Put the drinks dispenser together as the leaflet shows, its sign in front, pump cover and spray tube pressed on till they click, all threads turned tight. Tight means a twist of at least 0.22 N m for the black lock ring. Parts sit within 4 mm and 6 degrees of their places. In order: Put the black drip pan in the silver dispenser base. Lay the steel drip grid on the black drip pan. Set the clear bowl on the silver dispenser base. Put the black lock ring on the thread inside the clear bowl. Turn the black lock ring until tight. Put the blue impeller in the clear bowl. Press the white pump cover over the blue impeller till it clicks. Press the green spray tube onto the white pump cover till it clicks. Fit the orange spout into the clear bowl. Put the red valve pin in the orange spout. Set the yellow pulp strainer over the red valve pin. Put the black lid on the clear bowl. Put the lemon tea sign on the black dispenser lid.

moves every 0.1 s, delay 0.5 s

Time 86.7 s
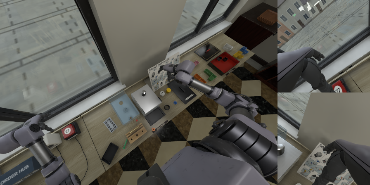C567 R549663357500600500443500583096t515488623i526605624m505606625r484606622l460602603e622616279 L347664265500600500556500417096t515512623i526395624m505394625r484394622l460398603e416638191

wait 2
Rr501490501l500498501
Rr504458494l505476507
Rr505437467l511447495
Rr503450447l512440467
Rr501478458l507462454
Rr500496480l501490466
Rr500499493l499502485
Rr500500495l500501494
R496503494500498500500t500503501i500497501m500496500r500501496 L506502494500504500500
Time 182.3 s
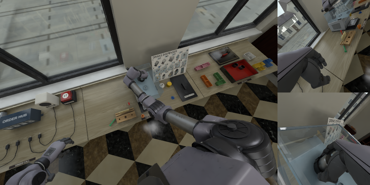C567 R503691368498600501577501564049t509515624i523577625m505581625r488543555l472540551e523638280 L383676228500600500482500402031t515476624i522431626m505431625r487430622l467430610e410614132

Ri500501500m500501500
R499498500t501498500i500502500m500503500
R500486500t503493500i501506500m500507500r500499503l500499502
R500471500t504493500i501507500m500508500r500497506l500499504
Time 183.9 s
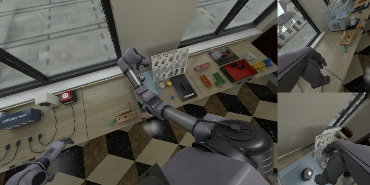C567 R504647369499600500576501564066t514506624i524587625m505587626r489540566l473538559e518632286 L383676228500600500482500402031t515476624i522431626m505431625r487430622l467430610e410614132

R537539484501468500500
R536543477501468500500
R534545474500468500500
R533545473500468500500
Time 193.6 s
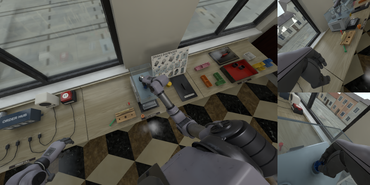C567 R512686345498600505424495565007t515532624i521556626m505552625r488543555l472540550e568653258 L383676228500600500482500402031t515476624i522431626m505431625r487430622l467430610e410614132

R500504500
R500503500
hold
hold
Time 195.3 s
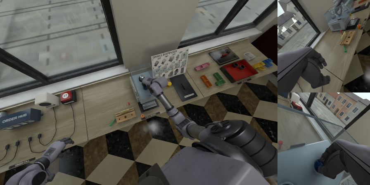C567 R511689345498600505425495566012t515530624i521558626m505555626r488543555l472540550e568654256 L383676228500600500482500402031t515476624i522431626m505431625r487430622l467430610e410614132

R537458518t500499500m500502500l500499504
R544469521498500500500t500502500l500499502
R550485523
R554498526499500500500
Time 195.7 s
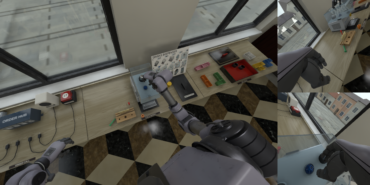C567 R514669346498600505425495566039t515519624i523572625m505572625r489540563l473539555e572652263 L383676228500600500482500402031t515476624i522431626m505431625r487430622l467430610e410614132

R549518524499500500500
R541534521499500500500
R533549516
R524555512
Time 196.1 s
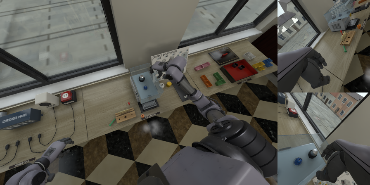C567 R531653354499600503425497566044t515517624i523575625m505576625r489540566l473538559e599636280 L383676228500600500482500402031t515476624i522431626m505431625r487430622l467430610e410614132

R518560509500500499500
R514561507499500499500
R511562505
R508560504
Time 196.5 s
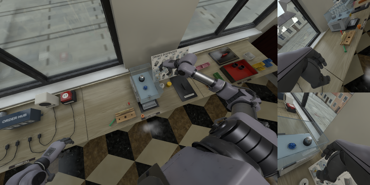C567 R551663364500600501425499566043t515518624i523576625m505576625r489540566l473538559e622610285 L383676228500600500482500402031t515476624i522431626m505431625r487430622l467430610e410614132

R504557502
R501549501
R500539500
R499528500
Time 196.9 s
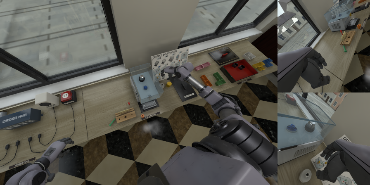C567 R559688368500600500425500566043t515518624i523576625m505576625r489540566l473538559e612625280 L383676228500600500482500402031t515476624i522431626m505431625r487430622l467430610e410614132

R500516500
hold
hold
R500499500
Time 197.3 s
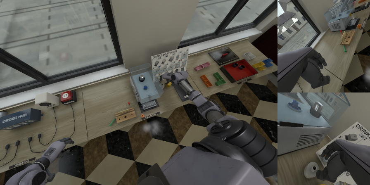C567 R560711368500600500425500566043t515518624i523576625m505576625r489540566l473538559e598637279 L383676228500600500482500402031t515476624i522431626m505431625r487430622l467430610e410614132

hold
hold
R500511500500499500500t500503500i500497500m500497500
R501522500t500505500i500495500m500496500
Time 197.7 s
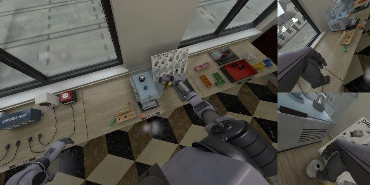C567 R560717368500600500425500566043t515518624i523576625m505576625r489540566l473538559e593639279 L383676228500600500482500402031t515476624i522431626m505431625r487430622l467430610e410614132

R500522500499499500500m500496500
R500515500t500504500i500495500m500496500
R500507501t500503500i500495500m500496500
Rt500503500i500495500m500496500
Rt500503500i500495500m500496500
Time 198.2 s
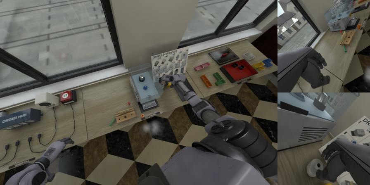C567 R560720368500600500424500566040t515519624i523574625m505574625r489540566l473538559e592639280 L383676228500600500482500402031t515476624i522431626m505431625r487430622l467430610e410614132

Rt500504500i500495500m500496500
Rt500504500i500495500m500496500
Rt500504500i500495500m500496500
Rt500504500i500495500m500496500
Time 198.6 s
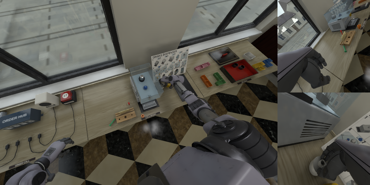C567 R560725368500600500424500565030t515524624i522568625m505569625r489540566l473538559e587640283 L383676228500600500482500402031t515476624i522431626m505431625r487430622l467430610e410614132

Rt500504500i500497500m500496500
Rt500499500i500500499m500496500
Ri500500499m500496500
Rm500495500
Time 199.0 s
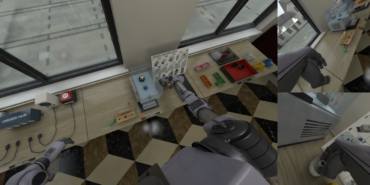C567 R560725368500600500424500565020t515528624i522562625m505564625r489540566l473538559e587640283 L383676228500600500482500402031t515476624i522431626m505431625r487430622l467430610e410614132

Rt500506499i500498500m500499500
Rt501513497i500495499m500498498r500500498l500500498
Rr500500497
R500498500t501513496i500494498m500495497l500500497
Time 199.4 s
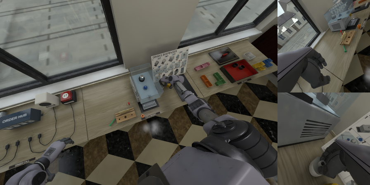C567 R560725368500600500424500565017t515528625i522560625m505559625r489540566l473538559e587640283 L383676228500600500482500402031t515476624i522431626m505431625r487430622l467430610e410614132

R500485500501501500500t501514496i499493497m500493497r500500497
R500470500r500500497l500500498
R500455500500501500500i499492497l500500498
R500445501t501515496r500501497l500500498
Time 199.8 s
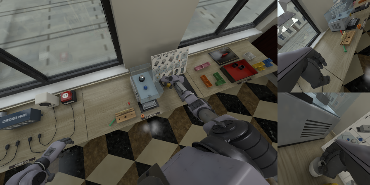C567 R560725368500600500424500565014t515530624i522560625m505559625r489540565l473538558e587640283 L383676228500600500482500402031t515476624i522431626m505431625r487430622l467430610e410614132

R498438502t501517495i499491498m500492497l500501498
R495438503t502519494i499490497m500491496r500501497l500501498
R490438505t502520493i499489496r500501498l500501498
R487439507l500501498
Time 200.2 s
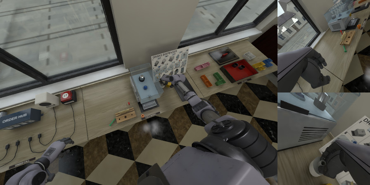C567 R560717368501600501425500566013t515531624i522560625m505558625r489540561l473538556e592640280 L383676228500600500482500402031t515476624i522431626m505431625r487430622l467430610e410614132

R484441510r500501499
R481442512
R478443513
R476443514
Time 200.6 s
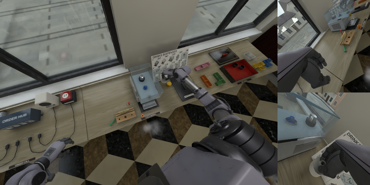C567 R559690369501600501425500566013t515531624i522560625m505558625r488541557l473539553e606631279 L383676228500600500482500402031t515476624i522431626m505431625r487430622l467430610e410614132

R473445513t502516495i499491497m500492496r500501499l500501499
R468449509t501513496i499492497m500494497
R458460499
R450474488t501514496m500493497
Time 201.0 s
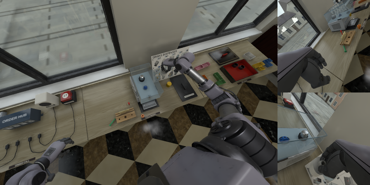C567 R551665373501600500425500566012t515532624i522559625m505558625r488542556l472539551e611622287 L383676228500600500482500402031t515476624i522431626m505431625r487430622l467430610e410614132

R447493476t502517495i499491497m500492497
R451508468t502519494i499490497m500491496
R463524461t502520493i499490496
R475535457i499489496
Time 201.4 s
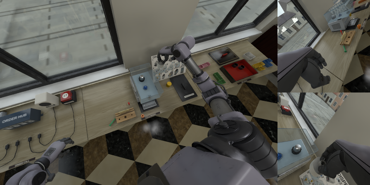C567 R539642378500600500425500566013t515531624i522559625m505558625r488543555l472540550e600622297 L383676228500600500482500402031t515476624i522431626m505431625r487430622l467430610e410614132

R487543456
R492546459500499501500
R495550468t502516495i499491497m500492496
R497550478t502513496i499492497m500494497
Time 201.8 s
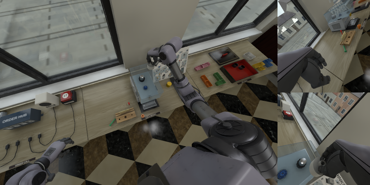C567 R517641367500600500425500566013t515531624i522559625m505558625r488543555l472540550e575635296 L383676228500600500482500402031t515476624i522431626m505431625r487430622l467430610e410614132

R499543488
R500533496t501513496
R500525500t501514496
R499520500
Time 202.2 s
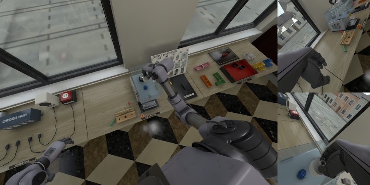C567 R512659349499600501425499566012t515531624i522559625m505558625r488543555l472540550e568648276 L383676228500600500482500402031t515476624i522431626m505431625r487430622l467430610e410614132

R500510500
hold
hold
R500500500
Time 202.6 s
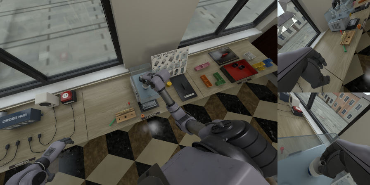C567 R511676345499600500425499566013t515531624i522559625m505558625r488543555l472540550e567652263 L383676228500600500482500402031t515476624i522431626m505431625r487430622l467430610e410614132

hold
R500502500
R501503501499500501500
R501504500
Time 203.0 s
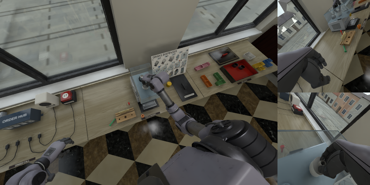C567 R511680345499600500425499566013t515531624i522559625m505558625r488543555l472540550e567653261 L383676228500600500482500402031t515476624i522431626m505431625r487430622l467430610e410614132

R501503500499500501500
R500504500
R500504500
R500505500
R500505500
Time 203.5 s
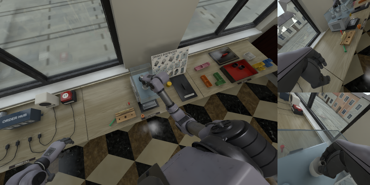C567 R511681345499600500425499566013t515531624i522559625m505558625r488543555l472540550e568653262 L383676228500600500482500402031t515476624i522431626m505431625r487430622l467430610e410614132

R500505500
R500505500
hold
R500500500t501517495i499491497m500494497
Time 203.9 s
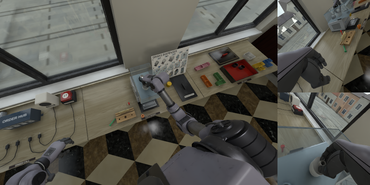C567 R512682345498600499425499566013t515531624i522559625m505558625r488543555l472540550e569653261 L383676228500600500482500402031t515476624i522431626m505431625r487430622l467430610e410614132

Rm500493497
R500500500
hold
hold
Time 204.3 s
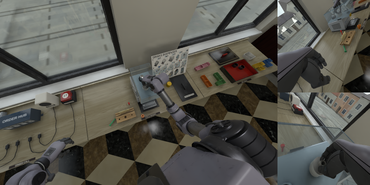C567 R511684345498600499425499566013t515531624i522559625m505558624r488543555l472540550e568653261 L383676228500600500482500402031t515476624i522431626m505431625r487430622l467430610e410614132

hold
Rt501513496i499492497m500495498
R500502500
R500503500
R500505499t501514496
R501506498t501517495i499492497m500494497
R501508497t502519494i499491497m500493497
R501509497t502520493i499490496
R502510497m500492497
R502512496t502521493i499491497
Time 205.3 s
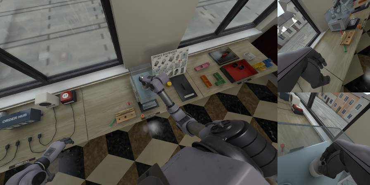C567 R511684345498600499425499566013t515530624i521559625m505558625r488543555l472540550e568653261 L383676228500600500482500402031t515476624i522431626m505431625r487430622l467430610e410614132

R502514496
R500500499500500500500
hold
hold
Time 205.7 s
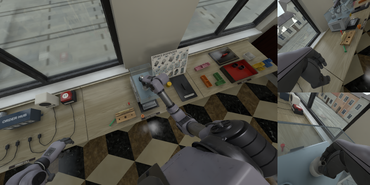C567 R512685345498600499425499566013t515531624i522559625m505558624r488543555l472540550e568653260 L383676228500600500482500402031t515476624i522431626m505431625r487430622l467430610e410614132

R500501499
hold
hold
hold
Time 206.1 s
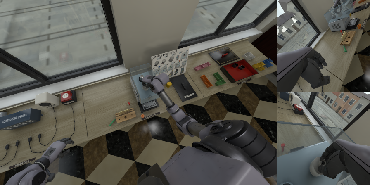C567 R512684345498600499425499566012t515532624i522560625m505559625r488543555l472540550e569653260 L383676228500600500482500402031t515476624i522431626m505431625r487430622l467430610e410614132

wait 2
R500500500
R499499500
hold
Rt502513496i499493498m500493497
hold
R500499500
hold
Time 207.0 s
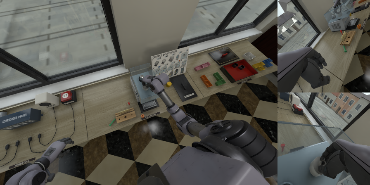C567 R512684345498600499425499566012t515532624i522560625m505559625r488543555l472540550e569653260 L383676228500600500482500402031t515476624i522431626m505431625r487430622l467430610e410614132

Rt502515496
R499499500t502517495i499491497m500492496
Rt502519494i499490497m500491496
Rt502520493i499490496m500490495
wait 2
R500500500t501510497i500495499m500495498
R500500499t501500500i500500501m500500501
Rt500499500i500501500m500501500
R500501499
Rt500500499i500501499m500501499
R500499499t500499500i500501500m500501500
R500489498t500495500i500505500m500505500r500500501
R501477496500501500500t500492500i501509500m500511499r500498505l500499504
R504466489500503499500t500491500i501510500m500514499r500499505l500499505
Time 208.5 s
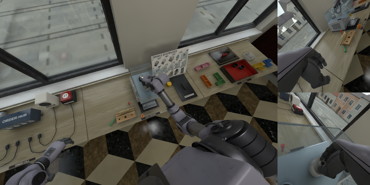C567 R512684345498600500425499566016t515530624i522561626m505560626r488543555l472540550e569653260 L383676228500600500482500402031t515476624i522431626m505431625r487430622l467430610e410614132

R506459479500505499500m500509500r500499505l500499505
R506458473499507499500t500498500m500503500r500499505l500499504
R507458471499507499500r500499505l500499504
R506462475500506499500i500501500m500499500r500499504l500499503
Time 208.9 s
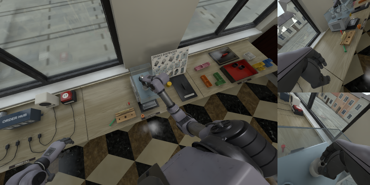C567 R512681344498600499425499566022t515527624i522564625m505564625r488543556l472540550e569653260 L383676228500600500482500402031t515476624i522431626m505431625r487430622l467430610e410614132

R506470479500505499500
R503483488499503499500
R501494496
R500499500
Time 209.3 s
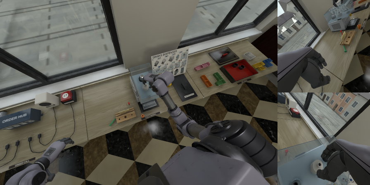C567 R514664335499600500430499572039t515520624i523573625m505575625r489541563l473539557e568653258 L383676228500600500482500402031t515476624i522431626m505431625r487430622l467430610e410614132

hold
hold
B500506503
B499518509
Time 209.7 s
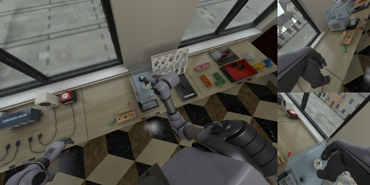C567 R516653328500600500435500576039t515520624i523574625m505574625r489540566l473538559e562654254 L383676228500600500482500402031t515476624i522431626m505431625r487430622l467430610e410614132

B498531516
B497542523
B496551527
B496558531
B495562533
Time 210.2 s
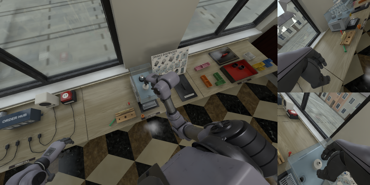C567 R516653328500600500435500576039t515520624i523574625m505574625r489540566l473538559e562654254 L383676228500600500482500402031t515476624i522431626m505431625r487430622l467430610e410614132

B495565535
B495565534
B495560532
B496554529
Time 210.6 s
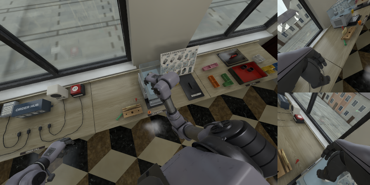C567 R516653328500600500435500576039t515520624i523574625m505574625r489540566l473538559e562654254 L383676228500600500482500402031t515476624i522431626m505431625r487430622l467430610e410614132

B497547526
B498538521
B498525514
B499513507
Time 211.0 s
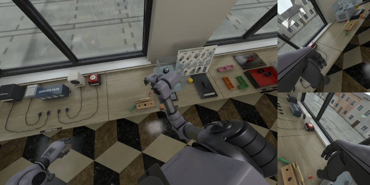C567 R516653328500600499435500576039t515520624i523574625m505574625r489540566l473538559e562654255 L383676228500600500482500402031t515476624i522431626m505431625r487430622l467430610e410614132

hold
hold
hold
hold
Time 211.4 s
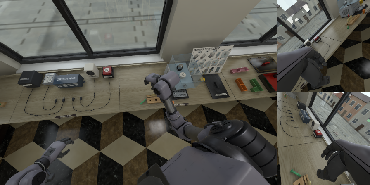C567 R516653327500600499435500576039t515520624i523574625m505574625r489540566l473538559e562654255 L383675228500600500482500402031t515476624i522431626m505431625r487430622l467430610e410614132

hold
hold
R500503500
R500516500
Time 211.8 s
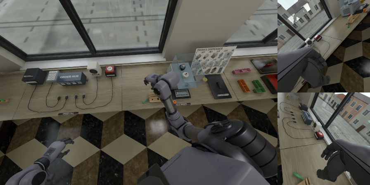C567 R516653328500600500435500576039t515520624i523574625m505574625r489540566l473538559e562654254 L383676228500600500482500402031t515476624i522431626m505431625r487430622l467430610e410614132

R500532500
R500545499
R500553499
R499555499
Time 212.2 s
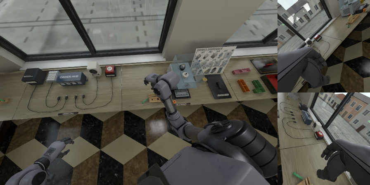C567 R516653328500600500435500576039t515520624i523574625m505574625r489540566l473538559e562654255 L383676228500600500482500402031t515476624i522431626m505431625r487430622l467430610e410614132

R499557500
R500557500
R500557500
R500556499
